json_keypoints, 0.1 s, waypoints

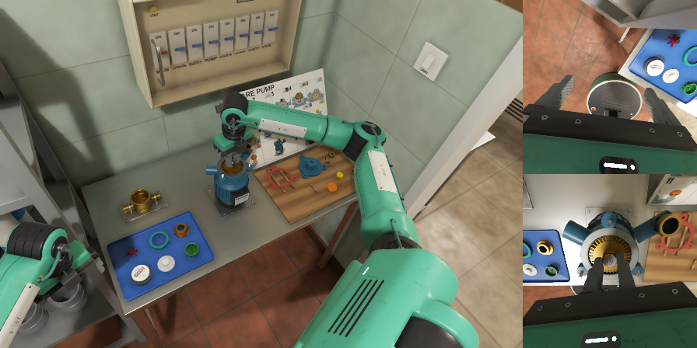R 608 -378 199, 0 0 -100, -18 -98 0, 21. L 608 156 205, 0 0 -100, 0 -100 0, 110. Base. Camera 155 158 996, 34 -54 -77, -78 -62 9
{"right": {"points": [607.7, -378.2, 318.8, 611.7, -358.0, 198.8, 604.2, -398.6, 198.8]}, "left": {"points": [608.6, 155.5, 325.0, 608.3, 90.7, 204.9, 608.3, 220.7, 205.1]}, "base": [0.0, 0.0, 0.000]}

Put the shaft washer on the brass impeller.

{"right": {"points": [607.2, -376.9, 317.3, 612.7, -352.0, 197.1, 603.7, -403.5, 197.4]}, "left": {"points": [608.5, 155.9, 325.3, 608.4, 91.0, 205.2, 608.4, 221.0, 205.3]}}
